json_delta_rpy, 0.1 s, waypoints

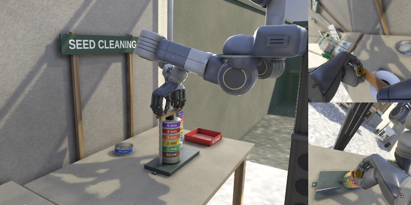R 452 -88 277, -1 1 -100, -85 52 1, 24, tips 13 27 124, 21 66 125, 3 64 125, -12 59 122, -28 62 110. L 455 61 276, 0 0 -100, -52 -85 0, 24, tips 14 -26 124, 21 -65 126, 4 -65 125, -12 -58 121, -27 -60 109. Base. Camera -150 999 561, 55 -81 -21, -83 -56 0

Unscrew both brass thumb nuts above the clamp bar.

{"right": {"position": {"x": -1.4, "y": -2.2, "z": 0.0}, "rotation": {"roll": -0.6, "pitch": -0.2, "yaw": -45.2}, "grip": 0.39, "thumb": {"thumb_x": 1.1, "thumb_y": -6.5, "thumb_z": 0.1}, "index": {"index_x": 0.0, "index_y": 6.5, "index_z": -0.1}, "middle": {"middle_x": 0.0, "middle_y": 9.4, "middle_z": -0.1}, "ring": {"ring_x": 0.0, "ring_y": 13.2, "ring_z": 0.0}, "little": {"little_x": 0.0, "little_y": 12.8, "little_z": 0.0}}, "left": {"position": {"x": -1.8, "y": -2.0, "z": 0.5}, "rotation": {"roll": -0.1, "pitch": 0.2, "yaw": -45.6}, "grip": 0.40, "thumb": {"thumb_x": 0.4, "thumb_y": 6.7, "thumb_z": 0.0}, "index": {"index_x": -0.2, "index_y": -8.7, "index_z": 0.1}, "middle": {"middle_x": -0.1, "middle_y": -9.0, "middle_z": 0.1}, "ring": {"ring_x": 0.0, "ring_y": -14.2, "ring_z": 0.0}, "little": {"little_x": 0.0, "little_y": -13.8, "little_z": 0.0}}, "base": {"forward": 0.6, "left": 0.2, "turn_left": 0.0}}
